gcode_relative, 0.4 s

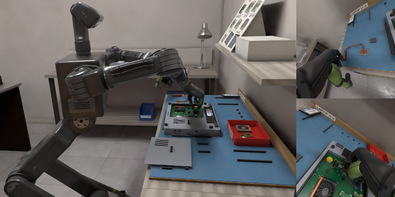R 547 66 55, 3 14 -99, 97 -24 -1, 4, tips 15 33 124, 16 61 125, 7 44 66, -10 42 58, -22 41 53. L 427 344 81, -1 1 -100, -94 -34 1, 29, tips 16 -16 107, 16 -78 108, 6 -44 74, -10 -40 66, -21 -39 59. Base. Camera 205 -1072 485, 8 95 -31, 100 -9 -3

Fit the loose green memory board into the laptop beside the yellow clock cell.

T1 G91 G1 X1.2 Y2.5 Z-3.7 A4.9 B-1.2 C0.0 S0.0
T1 M100 (ring) 0.1 -1.0 1.1
T1 M100 (little) 0.7 -1.0 -0.2
T2 G91 G1 X0.0 Y0.0 Z0.0 A0.0 B0.0 C0.0 S29.4
